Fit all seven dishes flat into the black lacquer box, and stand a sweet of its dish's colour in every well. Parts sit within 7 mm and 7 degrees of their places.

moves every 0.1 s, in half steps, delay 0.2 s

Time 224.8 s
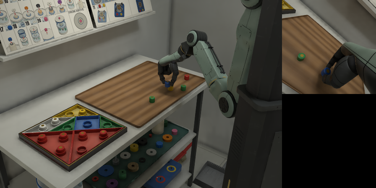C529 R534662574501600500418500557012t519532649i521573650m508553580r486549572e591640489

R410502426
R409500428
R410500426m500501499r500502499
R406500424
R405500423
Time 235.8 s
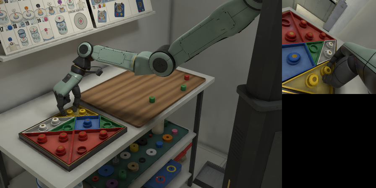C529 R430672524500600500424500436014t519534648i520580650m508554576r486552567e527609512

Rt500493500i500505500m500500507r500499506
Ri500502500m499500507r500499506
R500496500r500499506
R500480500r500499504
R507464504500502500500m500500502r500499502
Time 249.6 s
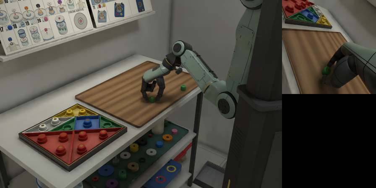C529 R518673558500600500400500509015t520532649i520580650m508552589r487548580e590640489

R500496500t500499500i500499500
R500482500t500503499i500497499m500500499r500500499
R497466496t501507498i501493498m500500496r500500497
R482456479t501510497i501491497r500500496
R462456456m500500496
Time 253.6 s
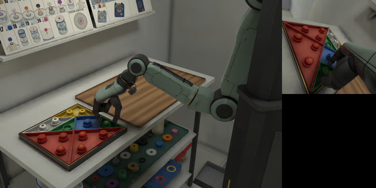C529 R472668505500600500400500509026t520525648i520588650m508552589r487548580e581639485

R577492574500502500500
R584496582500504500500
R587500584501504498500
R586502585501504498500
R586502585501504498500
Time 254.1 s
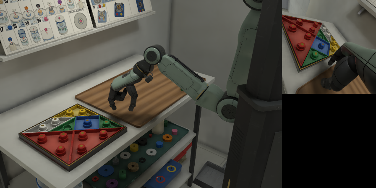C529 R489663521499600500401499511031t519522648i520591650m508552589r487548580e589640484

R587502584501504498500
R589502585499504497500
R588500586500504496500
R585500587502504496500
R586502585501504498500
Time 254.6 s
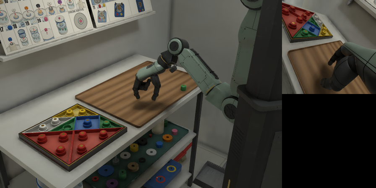C529 R513663545498600499401499515031t519522648i520591650m508552589r487548580e593640483

R588500586501504498500
R588500586502504496500
R588500586502504496500
R586502585499504497500
R578502579499504497500
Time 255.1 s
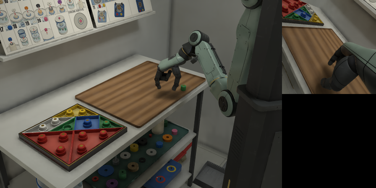C529 R538663568499600500402499518031t519522648i520591650m508552589r487548580e591640492

R568504569
R547512545502502496500
R524520524
R509514509501502498500
hold
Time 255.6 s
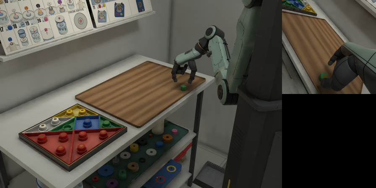C529 R557665587499600499402499521031t519522648i520591650m508552589r487548580e593637506

hold
R498518499t500502500i500498500
R500532500t500505500i500495500
R500530500i500495500
R500520500t500504500i500494500
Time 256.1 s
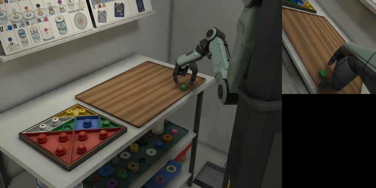C529 R558668588500600500402500522030t519522648i520590650m508552589r487548580e593637505

R500510500t500503500i500494500
R500504500t500503500i500494500
Rt500503500i501494500
Rt500503500i501494500
Rt500503500i501494500
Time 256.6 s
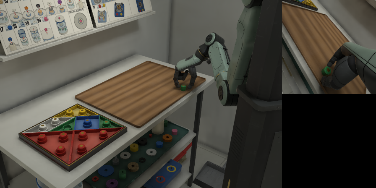C529 R559673589500600500402500522020t520528648i520582650m508552589r487548580e593638504

Rt500504500i500494500
Rt500504500i500494500
Rt500499500i500498499
Rt500503499i501495498m500500499r500500499
R500498500t500508498i501492497m500500496r500500497
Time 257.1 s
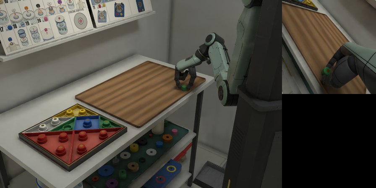C529 R558673589500600500402500522013t520532649i521575651m508552589r487548580e593638504

R500482500t501512498i501491498r500500496
R495464497t501511498m500500496
R473454482500496500500i501491498m500500496r500500497
R449454464500492500500i502490497m500500496r500500497
R426468448500488500500m500500496r500500497
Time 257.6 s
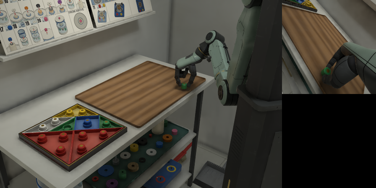C529 R558669588500600500402500522011t520533648i521574650m508553586r487548576e593637505

R410484435500486500500m500500496r500501497
R403494431500486500500m500500496r500501497
R401498430499486502500
R404502430499484502500m500501497r500501497
R403502431499484502500
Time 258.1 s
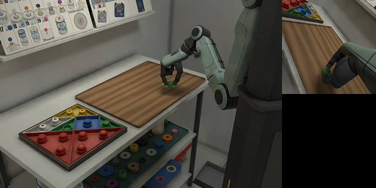C529 R537662574501600501401501511012t520532649i522573650m508553579r487549571e589638499

R403500431498486504500
R403500431498486504500m500500499r500501498
R403500431499486502500
R403500431499486502500
R403500431499486502500
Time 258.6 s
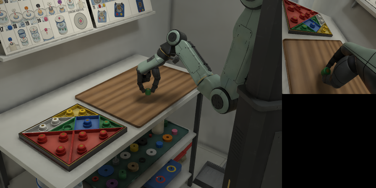C529 R510662554501600500400501496012t520532649i522573650m508554576r487550568e584639495

R403500431498486504500
R402500433498484504500
R400500432499484502500
R401500430499486502500
R401500430501486503500
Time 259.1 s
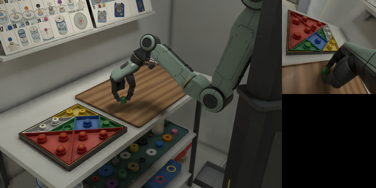C529 R483662535501600500402501482012t520532649i522573650m508554576r487551567e574637497

R403500431500486504500
R402500433498486504500
R402500433499486502500
R402502433499486502500
R411508438499486502500
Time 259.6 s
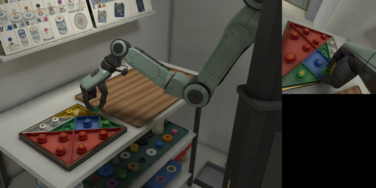C529 R455662515501600500405501469012t520532649i522573650m508554576r487551567e557632497

R426514448500488504500
R451522468500494504500
R476526485
R491518495
hold
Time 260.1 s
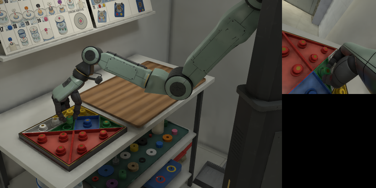C529 R434665500501600500409501458012t520532649i522573650m508554576r487551567e540624496

hold
hold
R497502501500498500500t502508498i501493498
R493506501t500503499i500498499
R495512502t500499500i500501500
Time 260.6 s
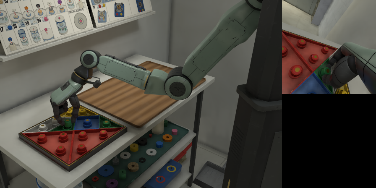C529 R433667499500600500409500458012t520532649i522573650m508554576r487551567e540624495

R500520500
R501516498t500499500
R503510499t500499500i500501500
Rt500497500i500503500
Rt500492500i498509499m500499503r500499504
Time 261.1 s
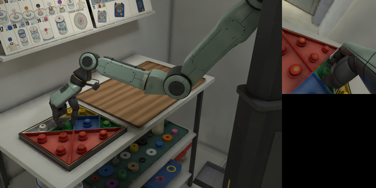C529 R431670499500600500409500458014t519531648i522575650m508554576r487551567e539623495

R500500500t500491500i498509499m500500505r500497507
R502492501t500491501i498506500m500500507r500497508
R502492501t500496501m500500507r500499507
Rt500502500m500501505r500500506
Rt500505500i500499500m500500503
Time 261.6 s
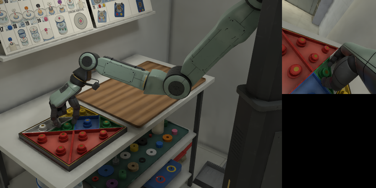C529 R431669499500600500409500458026t519523648i520584650m508553581r487548573e539623495

Rt500505500m500500503
R500496500t500501500i500503500m500500503
R506482505t500495500i500506500
R515466515t500495500m500500502
R536460539
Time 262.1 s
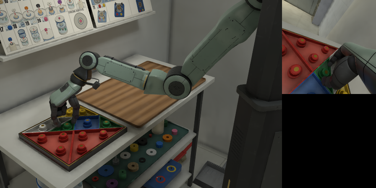C529 R432669499500600500409500458023t519527649i520585650m508553587r487548579e539623495

R558460562
R574460579
R582460585
R583458588
R581456587
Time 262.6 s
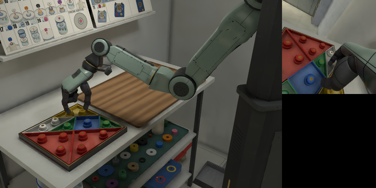C529 R444658512499600500409499458031t519522649i520591650m508553589r487548579e546626500

R577458581
R569462572
R552470556
R534480538
R517490520
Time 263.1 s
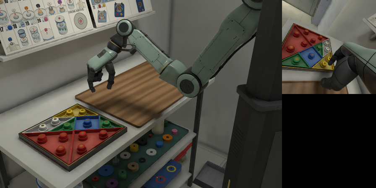C529 R465647534499600500409499458031t519522649i520591650m508553589r487548579e555628509

hold
hold
hold
hold
hold
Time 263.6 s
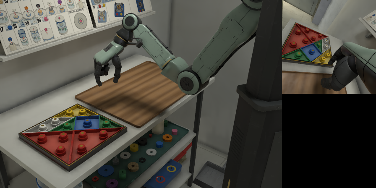C529 R470644540500600500409500458031t519522649i520591650m508553589r487548579e555627511

hold
hold
hold
hold
hold
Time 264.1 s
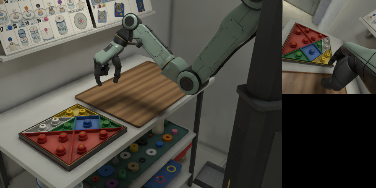C529 R470644540500600500409500458031t519522649i520591650m508553589r487548579e555627511

hold
hold
hold
hold
hold
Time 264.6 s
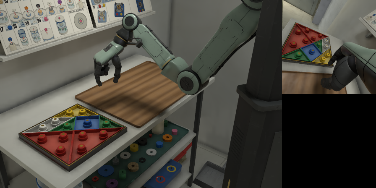C529 R470644540500600500409500458031t519522649i520591650m508553589r487548579e555627511

done
